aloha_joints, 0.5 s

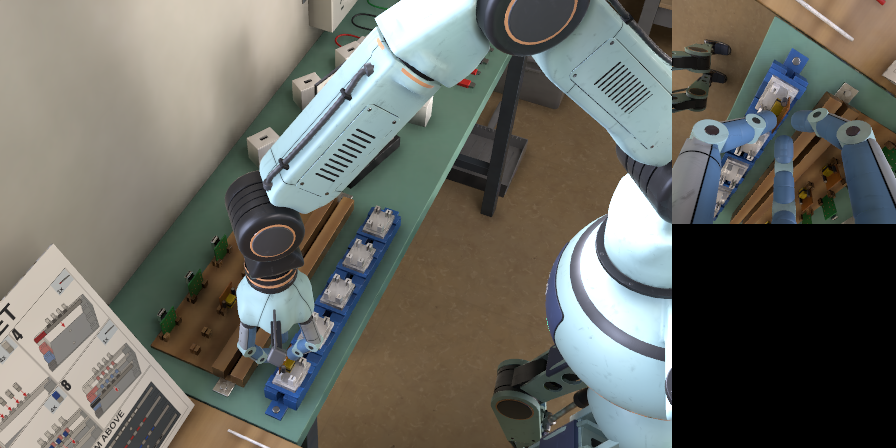R joints -28 30 103 -3 43 42, 423 240 85, -3 1 -100, 98 -21 -3, 17, tips 0 -16 146, 14 8 146, -14 8 146. Torso joints 292. Base. Camera 215 805 1031, 15 -63 -76, -97 -23 0
[-0.494, 0.524, 1.790, -0.053, 0.742, 0.741, 0.12, 0.000, -0.016, 0.146, 0.014, 0.008, 0.146, -0.014, 0.008, 0.146, 0.292, 0.000, 0.000, 0.000]

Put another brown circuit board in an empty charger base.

[-0.365, 0.559, 1.668, -0.034, 0.815, 0.596, 0.14, 0.000, -0.017, 0.147, 0.015, 0.008, 0.147, -0.016, 0.009, 0.147, 0.292, 0.000, 0.000, 0.000]
